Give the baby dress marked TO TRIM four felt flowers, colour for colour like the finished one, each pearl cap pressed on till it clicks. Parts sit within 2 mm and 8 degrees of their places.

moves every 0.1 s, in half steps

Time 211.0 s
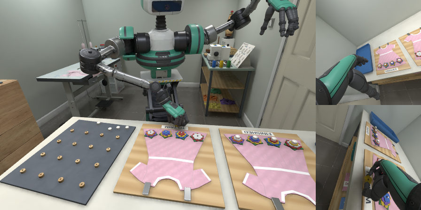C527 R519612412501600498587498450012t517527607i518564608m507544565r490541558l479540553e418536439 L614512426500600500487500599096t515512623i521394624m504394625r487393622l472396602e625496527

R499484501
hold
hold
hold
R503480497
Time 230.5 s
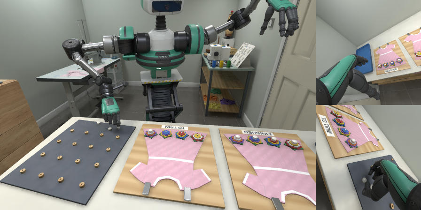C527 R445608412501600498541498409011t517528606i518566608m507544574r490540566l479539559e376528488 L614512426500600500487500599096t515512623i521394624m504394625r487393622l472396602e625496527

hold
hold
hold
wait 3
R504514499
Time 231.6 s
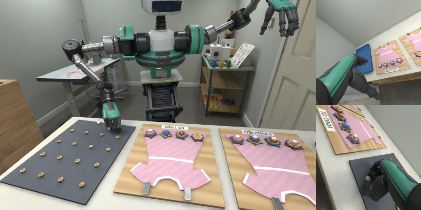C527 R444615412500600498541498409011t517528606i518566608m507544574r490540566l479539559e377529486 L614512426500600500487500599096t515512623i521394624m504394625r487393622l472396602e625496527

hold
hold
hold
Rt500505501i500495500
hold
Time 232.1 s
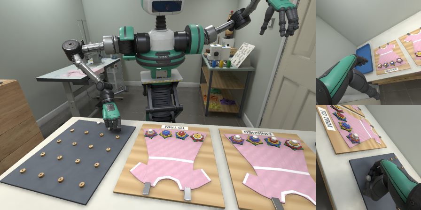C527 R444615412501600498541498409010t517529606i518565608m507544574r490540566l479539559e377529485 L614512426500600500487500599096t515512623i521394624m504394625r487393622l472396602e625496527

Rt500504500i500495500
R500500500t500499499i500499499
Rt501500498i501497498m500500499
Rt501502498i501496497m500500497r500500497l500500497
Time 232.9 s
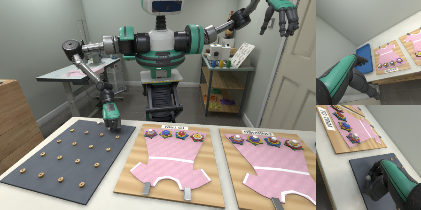C527 R444615412501600498541498409005t518532606i518561607m507544570r490540562l479539556e377529485 L614512426500600500487500599096t515512623i521394624m504394625r487393622l472396602e625496527

Rm500500497r500500497l500500498
R500496500m500500497r500501497l500500498
R500480500
R503462500m500500497l500501498
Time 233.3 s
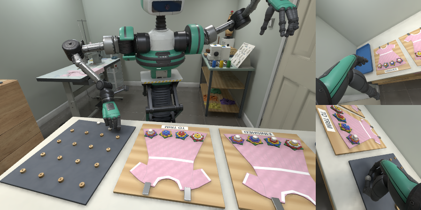C527 R444613411501600498541498409005t518532606i518561608m507544566r490541559l479540553e377529486 L614512426500600500487500599096t515512623i521394624m504394625r487393622l472396602e625496527

R519448496500506500500
R537444493501514499500m500501498r499501499l500501499
R564460484500524500500
R584484479500532500500e537504402
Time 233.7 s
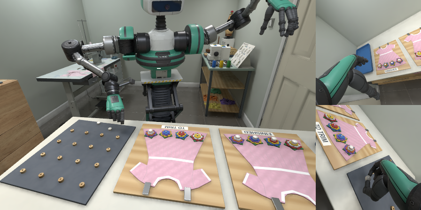C527 R454604409501600498530498405006t518532606i518561608m507545564r490541558l478541552e378529482 L614512426500600500487500599096t515512623i521394624m504394625r487393622l472396602e625496527

R597500478500536500500e554508382
R597500475500538500500
R597502478500538500500
R596498476500538500500
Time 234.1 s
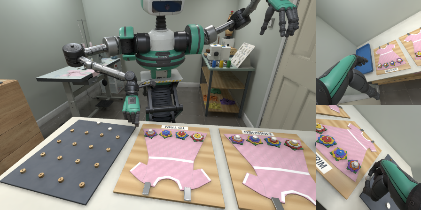C527 R473604404500600498504498400006t518532606i518561608m507545564r490541558l478541552e391531458 L614512426500600500487500599096t515512623i521394624m504394625r487393622l472396602e625496526

R597500478500538500500
R597500478500538500500
R596500479500536500500
R590500479500534500500
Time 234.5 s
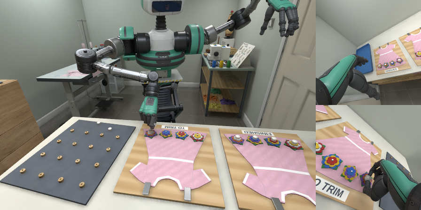C527 R492604399500600498478498402006t518532606i518561608m507545564r490541558l478541552e413536441 L614512426500600500487500599096t515512623i521394624m504394625r487393622l472396602e625496527

R573500484500528500500
R551500490500520500500
R526500495
hold
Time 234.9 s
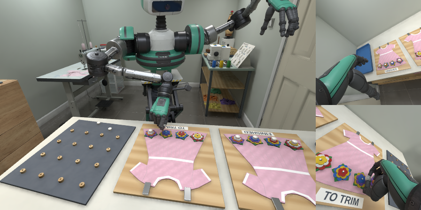C527 R501604397499600498467498406006t518532606i518561608m507545564r490541558l478541552e427539436 L615512426500600500487500599096t515512623i521394624m504394625r487393622l472396602e625496527

hold
hold
hold
hold
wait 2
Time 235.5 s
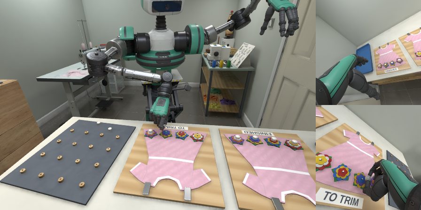C527 R501604397500600498467498406006t518532606i518561608m507545564r490541558l478541552e427539436 L614512426500600500487500599096t515512623i521394624m504394625r487393622l472396602e625496527

R504506499
R510514499
R514518498
R513518499
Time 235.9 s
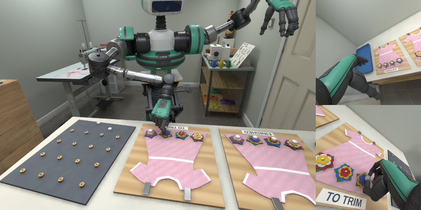C527 R503607397500600498467498406006t518532606i518561608m507545564r490541558l478541552e429540435 L614512426500600500487500599096t515512623i521394624m504394625r487393622l472396602e625496527

R507514499
R499510499
R494506497
R494506497t499502499i501495498r500501499
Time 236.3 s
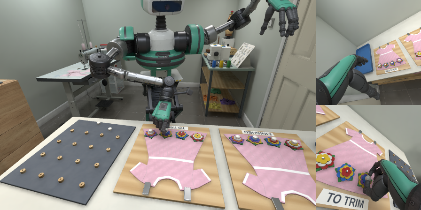C527 R503609396500600498467498406006t518532606i518561608m507545564r490541558l478541552e430541435 L614512426500600500487500599096t515512623i521394624m504394625r487393622l472396602e625496527

R497506500
R500506500
hold
hold
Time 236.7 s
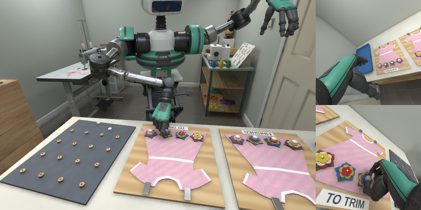C527 R503610396499600498467498406005t517532606i518561608m507545564r490542557l478541552e430541435 L614512426500600500487500599096t515512623i521394624m504394625r487393622l472396602e625496527

hold
Rt500501500i500498499
Rt501500500i500499500
Rt500499500i500501500
Rt500498500i500502500
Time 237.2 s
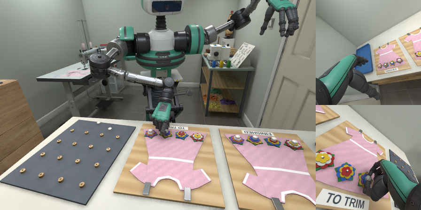C527 R503610396500600498467498406006t518532607i518561608m507545564r490542557l478541552e430541435 L614512426500600500487500599096t515512623i521394624m504394625r487393622l472396602e625496527

Rt500497501i500502500
Rt500496501i500503500
Rt500498500m500500501r500500501l500500501
Rm500499505r500499504l500499504
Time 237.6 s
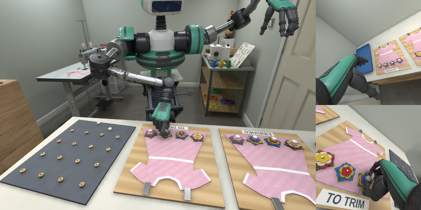C527 R503610396500600498467498406012t518528607i518565608m507545564r490542557l478541552e430541435 L614512426500600500487500599096t515512623i521394624m504394625r487393622l472396602e625496527

Rm500499507
Rm500499507l500499502
Rm500500505r500500502l500500502
Rm500500503r500500502
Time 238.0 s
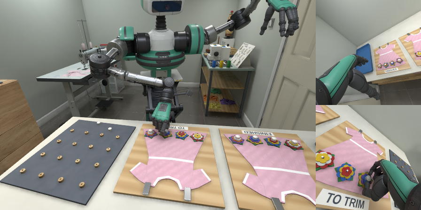C527 R503610396500600498467498406011t518528607i518565608m507544572r490541561l478540556e430541435 L614512426500600500487500599096t515512623i521394624m504394625r487393622l472396602e625496527

hold
R499496501m500500501r500500502l501500502
R496482501r500500502
R486466502500502500500r500500502
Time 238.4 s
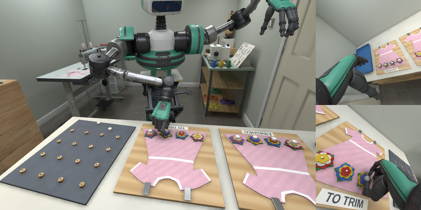C527 R503609397500600498467498406011t518528607i518565608m507544574r490541564l478540558e429541435 L614512426500600500487500599096t515512623i521394624m504394625r487393622l472396602e625496527

R456466508500512500500
R423476517500522500500r500499501l500499501
R402488521500528500500
R395494522501528501500r500499501
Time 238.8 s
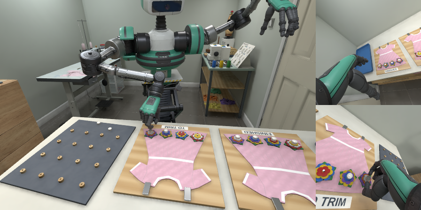C527 R487604400500600498453498412011t518528607i518565608m507544574r490540565l478539559e419538439 L614512426500600500487500599096t515512623i521394624m504394625r487393622l472396602e625497527

R392500522501528501500
R392502522501528501500l501500500
R395502522500528500500
R395500522501528501500
